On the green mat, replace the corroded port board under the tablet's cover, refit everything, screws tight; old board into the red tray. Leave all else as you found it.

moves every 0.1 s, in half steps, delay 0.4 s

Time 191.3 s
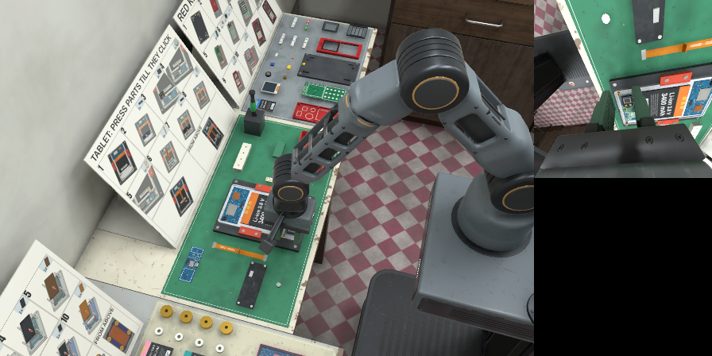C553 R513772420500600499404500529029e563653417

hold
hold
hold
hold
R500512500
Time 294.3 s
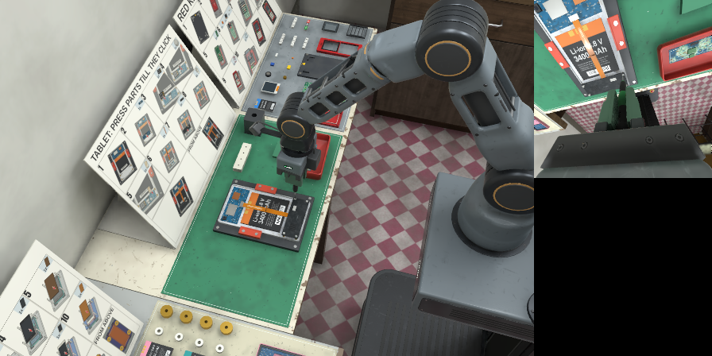C553 R516760444500600499559501581013e572649426

R500506502500622502500
R500506500502620500500
R500506500500620500500
R500506500500620500500
R500506500500620502500
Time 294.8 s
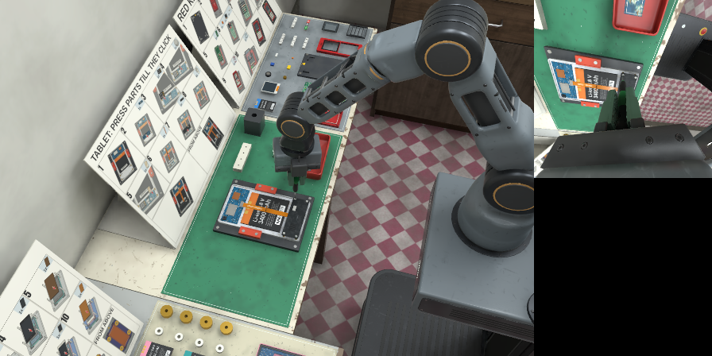C553 R516760444500600499599500486013e572649426

R500506500502620500500
R500504500502612500500
R500498500500572500500
R500494502500520500500
R500492502500458500500
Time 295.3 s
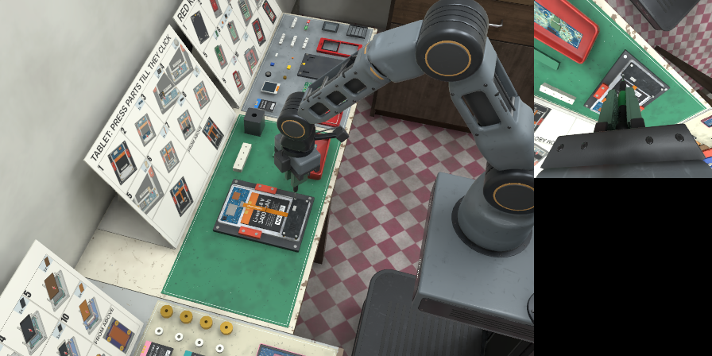C553 R517760444500600499533499406013e572649426

R500494500500410500500
R500498500500386500500
R500500500500382500500
R498500500500382500500
R498500500500382500500
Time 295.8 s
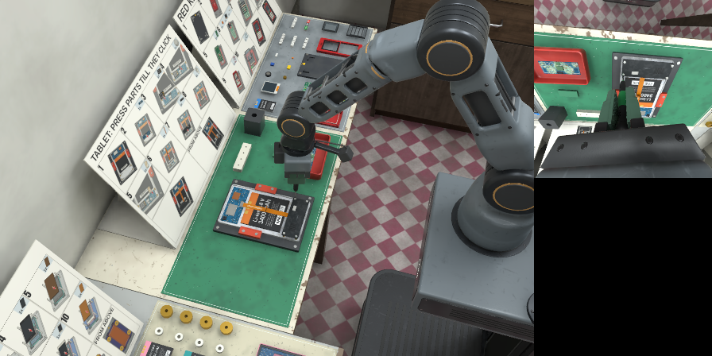C553 R517759445500600500515500401013e572648426

R500500500498382500500
R500502500498386500500
R500500500500414500500
R500500500500444500500
R500500500500458500500
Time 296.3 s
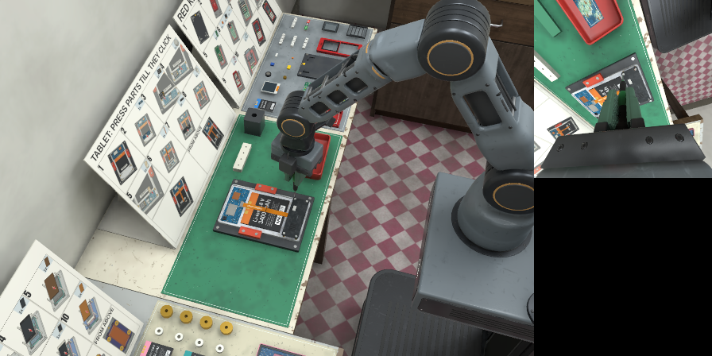C553 R516759445500600500594500466013e572648426

R500500500500460500500
R500500500500460500500
R500500500500456500500
R500500500500430500500
R500500500500400500500
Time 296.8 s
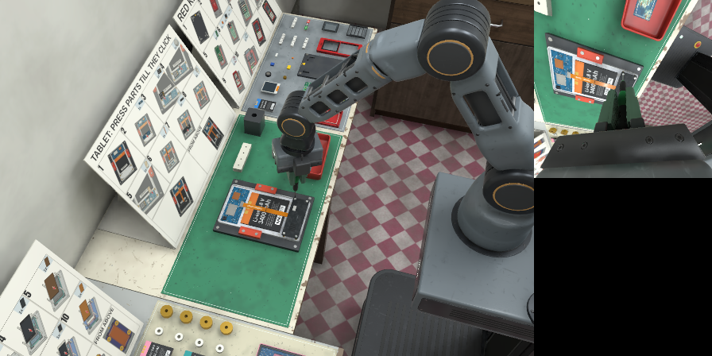C553 R516759445500600500596500529013e572648426

R500500500500384500500
R500500500500382500500
R500502500500382500500
R500502500500382500500
R500500500500382500500
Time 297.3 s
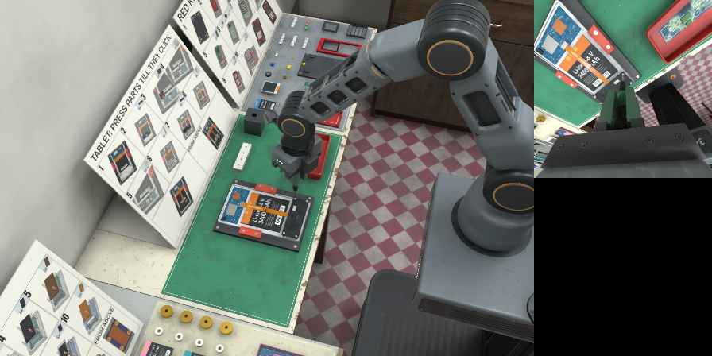C553 R516759444500600500558501582013e572648426

R500500500500382500500
R500500500500380500500
R500500500500380500500
R500500500500382500500
R500500500500390500500
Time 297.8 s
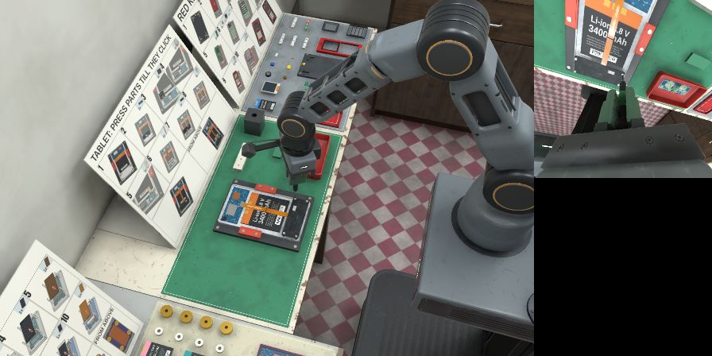C553 R516759444500600499455500589013e572648426

R500500500500430500500
R500500500500474500500
hold
R500500500500498500500
hold
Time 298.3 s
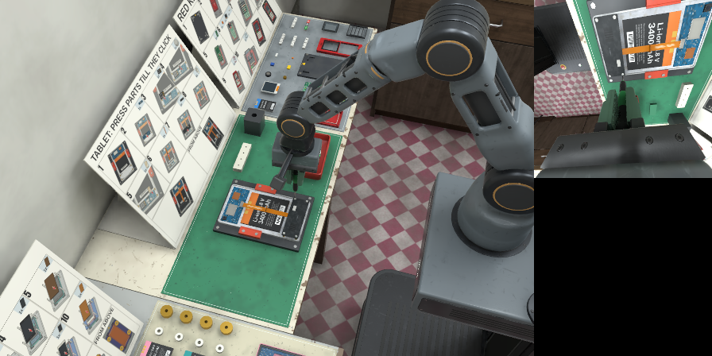C553 R516760444500600500400500507013e572648426

hold
R502506500
R502510500500508500500
R500508500500540500500
R500506500500574500500
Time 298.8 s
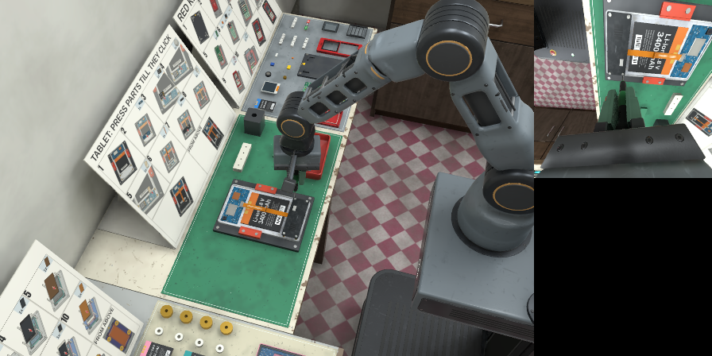C553 R516760444500600500400500502013e572648426

R500506500502592500500
R500506500502596500500
R500506500500598500500
R500506502500598500500
R500506502500598500500
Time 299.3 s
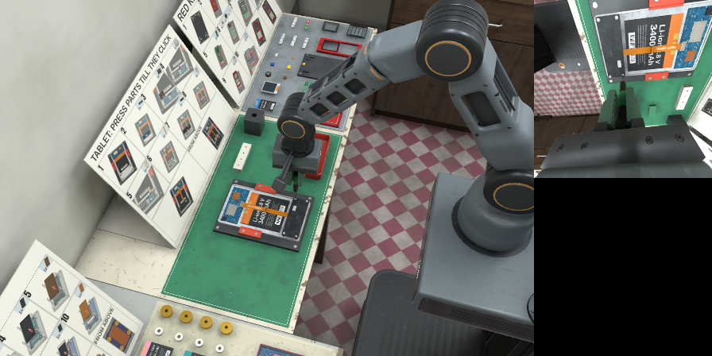C553 R516760444500600499407500537013e572649426

R500506500500592500500
R500506500500568500500
R500506500500542500500
R500506500500528500500
R500506500500524500500
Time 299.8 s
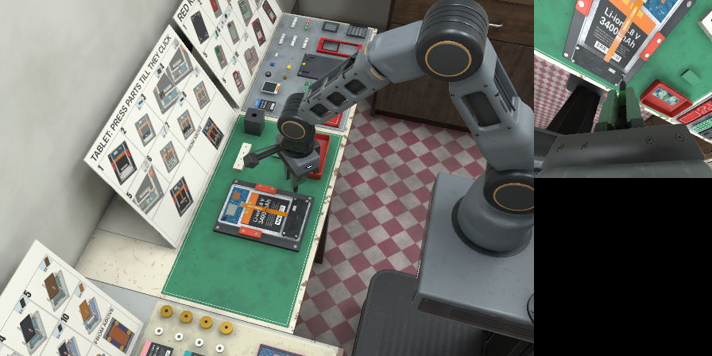C553 R516760444500600500469500595013e572649426

R500506500500524500500
R500506500500524500500
R500506500500524500500
R500506500500524500500
R500506502500524500500
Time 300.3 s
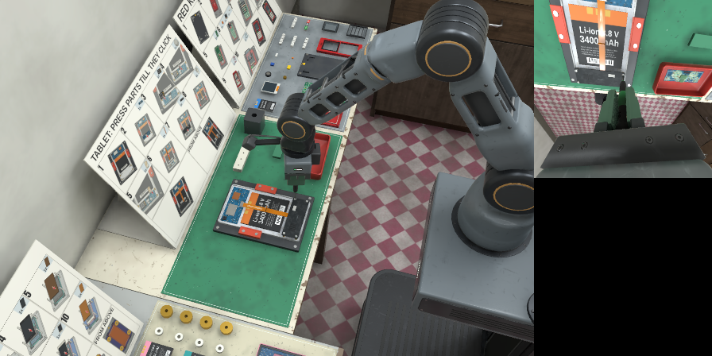C553 R516760444500600500503500600013e572649426

R500506502500524500500
R500506500500524500500
R500506500500524500500
R500506500500524500500
R500506500500524500500
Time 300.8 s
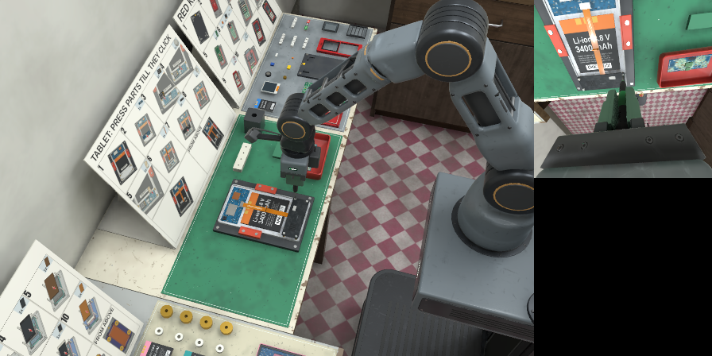C553 R516760444500600500525500597013e572649426

R500506500500524500500
R500506500500524500500
R500506502500524500500
R500506500500524500500
R500506500500524500500
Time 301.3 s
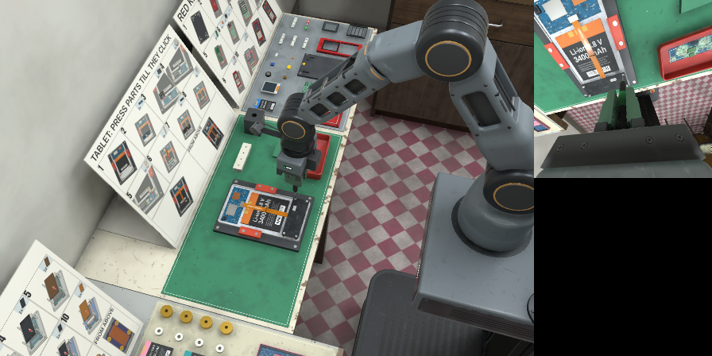C553 R516760444500600500545500589013e572649426

R500500500500498500500
hold
hold
hold
hold
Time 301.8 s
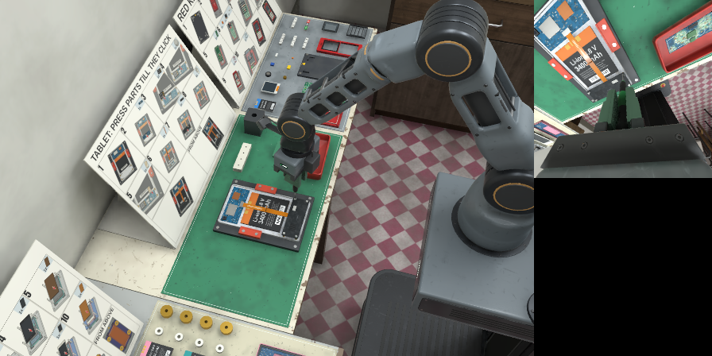C553 R516760444500600500560500580013e572649426

hold
R500494500500496498500
R500488500500488498500
R504482499500464500500
R510482498500440500500
R515486496500414500500
R517492496498396500500
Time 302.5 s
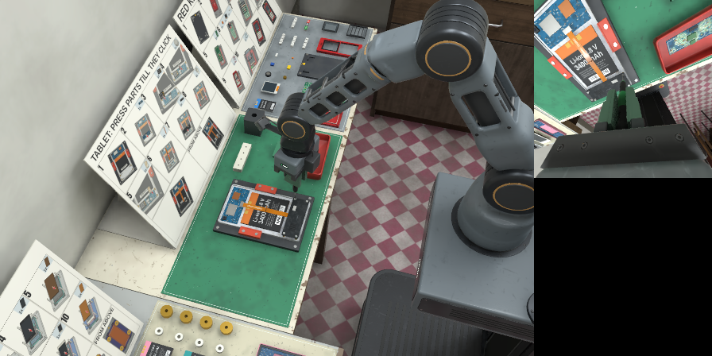C553 R516760444500600500555500584013e572648426

R517496496498386500500
R515496496500386500500
R517496496500386500500
R515496494500386500500
R510502498500398500500
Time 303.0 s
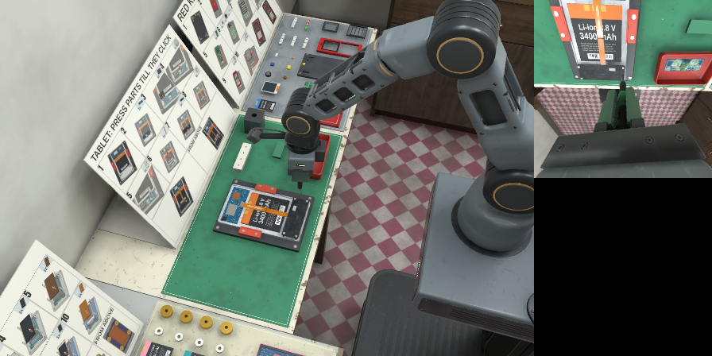C553 R519756443500600499487501599013e576645425

R504506499500414500500
R500506500500442500500
R500504500500468500500
R500502500500486500500
hold
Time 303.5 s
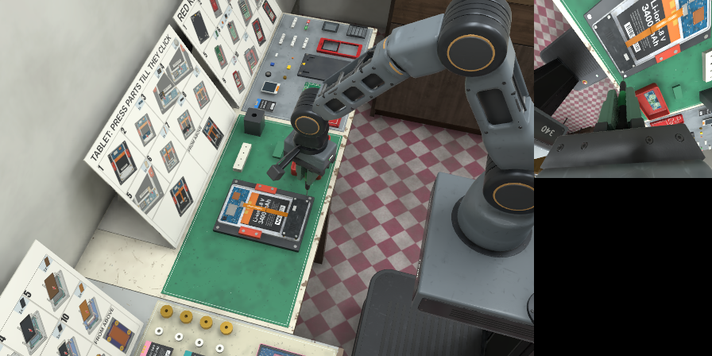C553 R523756442500600499410500544013e578644424

hold
R500500500500500500500
hold
hold
hold
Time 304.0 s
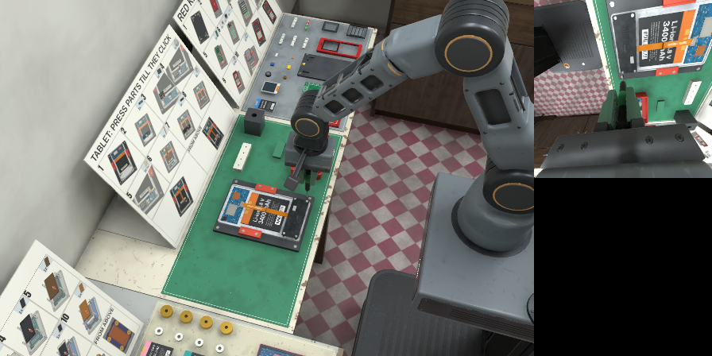C553 R523757442500600499403500523013e578645424

R502508500
R502514500
R500514500
R500508500
R500508500
R500508500500506500500
R500506500500542500500
R500504500500574500500
R500504500500558500500
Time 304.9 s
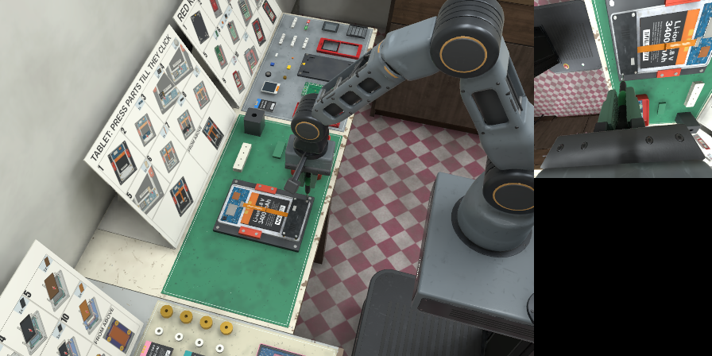C553 R523759442500600500403500523013e576646425

R500504500500524500500
hold
hold
R500504500500546500500
R500504500500592500500
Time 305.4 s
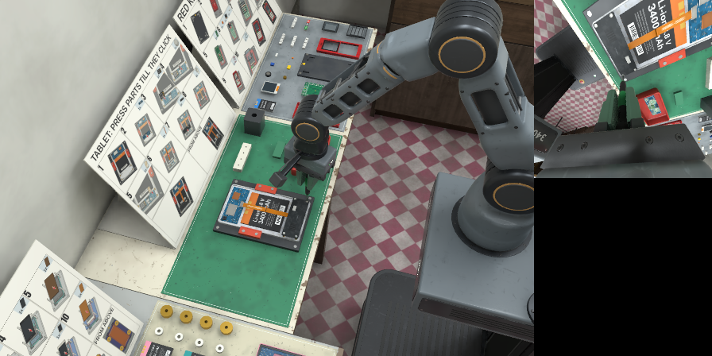C553 R523760442500600499418500557013e576646425

R500504500500614500500
R500504500500616500500
R500504500500616498500
R500504500500616498500
R500504500500614500500
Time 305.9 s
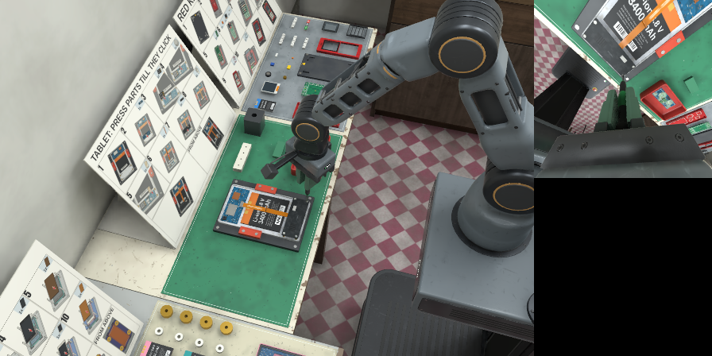C553 R523760442500600499449500586013e576646425

R502504500500614500500
R502504500500616500500
R500504500500616500500
R502504500500616500500
R502504500498610500500
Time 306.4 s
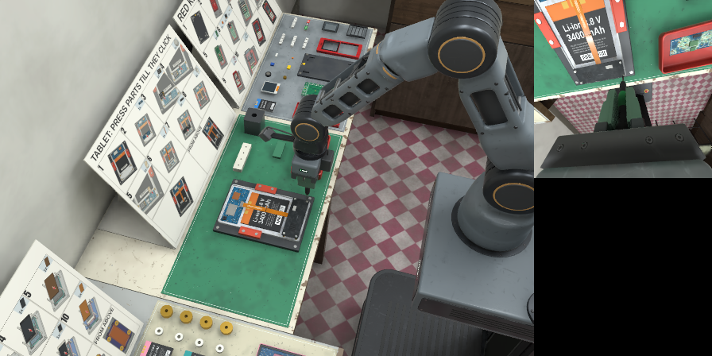C553 R523760442500600500549500587013e576646425

R500504500498584500500
R500504500500556500500
R500504500500542500500
R500504500500540500500
R500504500500538500500
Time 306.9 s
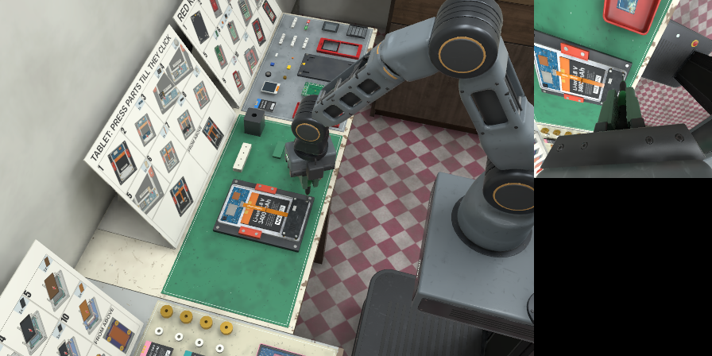C553 R523760443500600500600500505013e576646425

R500504500500544500500
R500504500500570500500
R500504500500598500500
R500504498500612500500
R500504498500614500500
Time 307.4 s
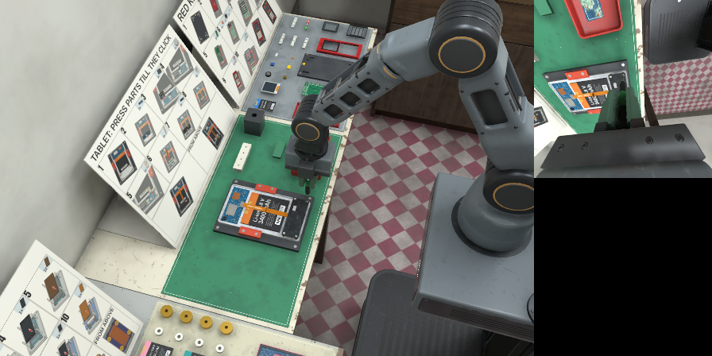C553 R523760443500600500594500467013e576646425

R500504498500614500500
R500504500500608500500
R500498500500570500500
R500492500500520500500
R500490500500456502500
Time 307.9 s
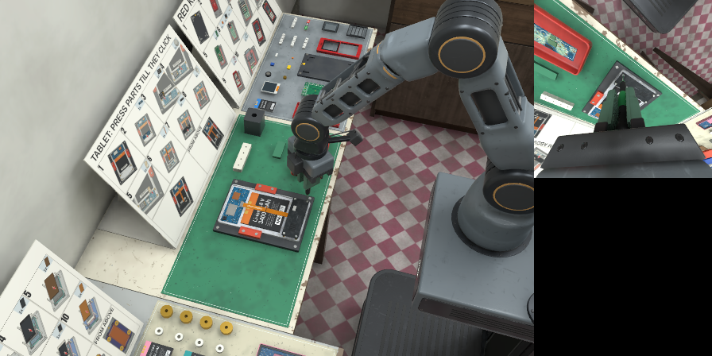C553 R523760442500600500532499405013e576646425

R500494500500408502500
R500498500500386500500
R500500500500384500500
R500500500500382500500
R500500500500382500500
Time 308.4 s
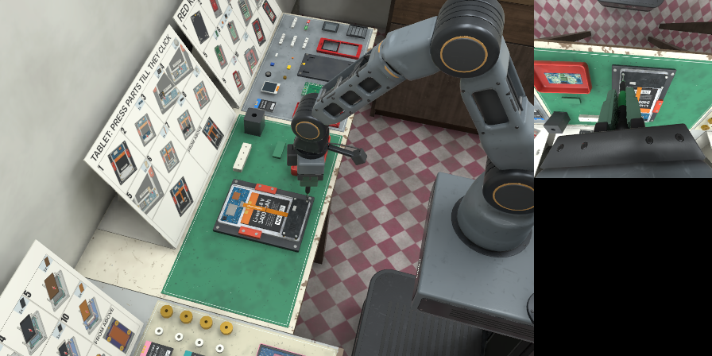C553 R523759442500600500515500401013e577645425

R498500500500382500500
R500502500500382500500
R500502500500382498500
R500500500500382498500
R498500500500380500500
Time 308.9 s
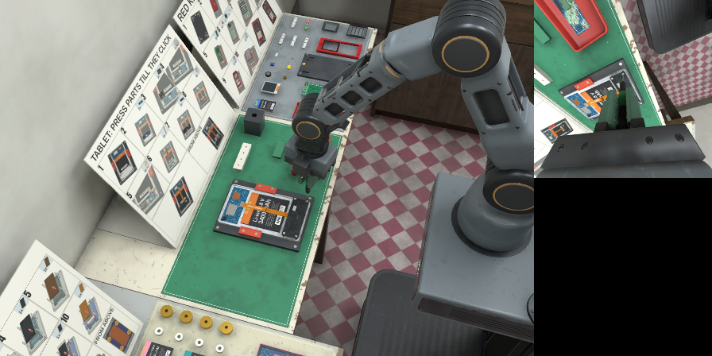C553 R523759442500600500594500466013e577645425

R500500500498380500500
R500500500498382500500
R500500500500382500500
R500500500500382500500
R500500500500380500500
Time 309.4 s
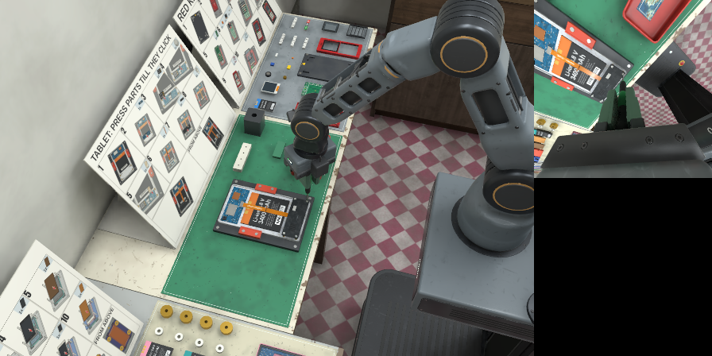C553 R523759442500600500574500567013e576645425

R500500500500382500500
R500502500500382500500
R500502500500382500500
R500500500500382500500
R502500500500380500500
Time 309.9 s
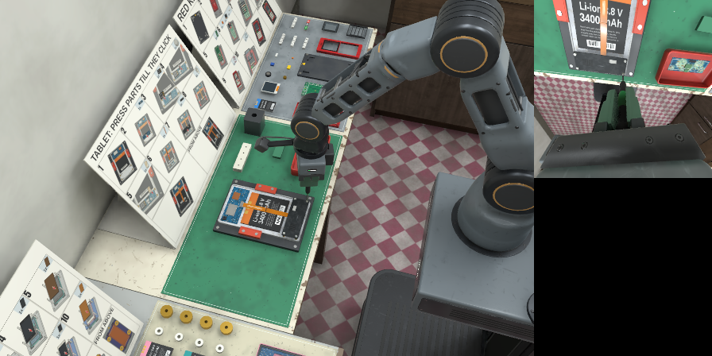C553 R523759442500600499475501597013e576645425

R502500500498388500500
R500500500498430500500
R500500500500474500500
hold
hold
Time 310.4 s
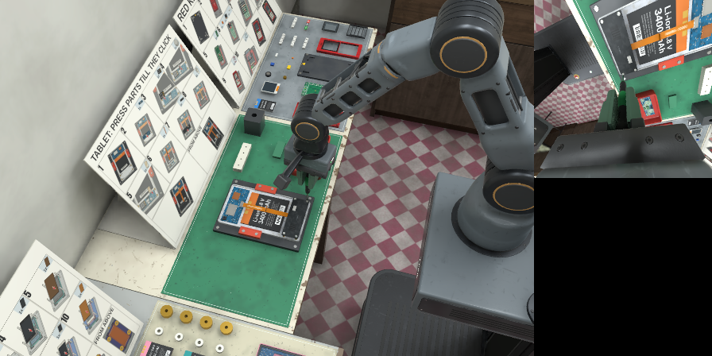C553 R523759442500600500403500523013e576645425

hold
R498502500
R498506500
R500508500500506500500
R500506500500548500500
R500504500500592500500
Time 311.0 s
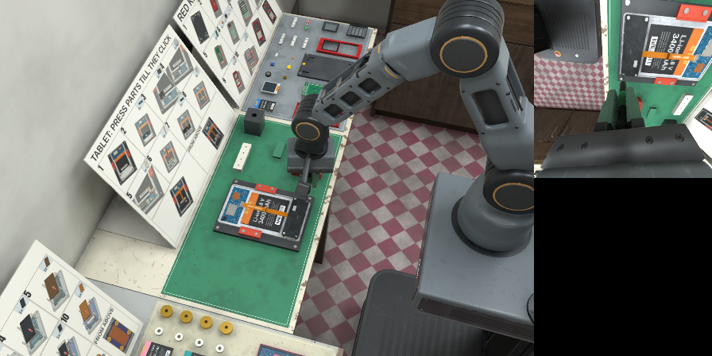C553 R523759442500600500400500503013e576646425

R498504500500614500500
R500504500500620500500
R500504500500620500500
R500504500500620500500
R498504500500620500500
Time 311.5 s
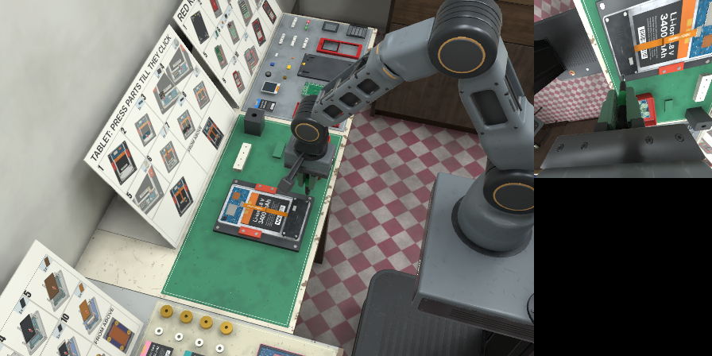C553 R523760442500600499416501554013e576646425

R498504500500620500500
R500504500500620500500
R500504502500620500500
R500504502500620500500
R500504500500620500500
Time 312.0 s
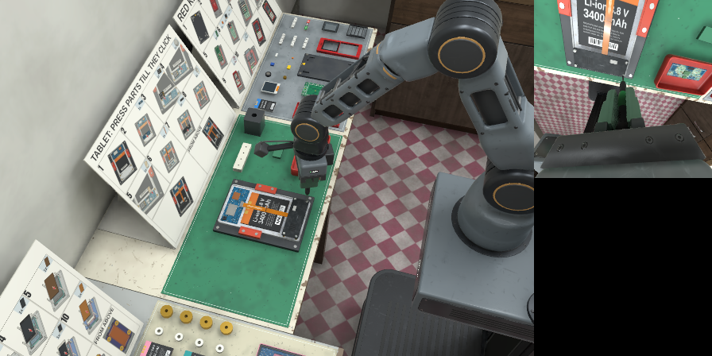C553 R523760442500600500509500600013e575646425

R500504500500620500500
R500504500500614500500
R500504500500588500500
R500504500500560500500
R500504500500544500500
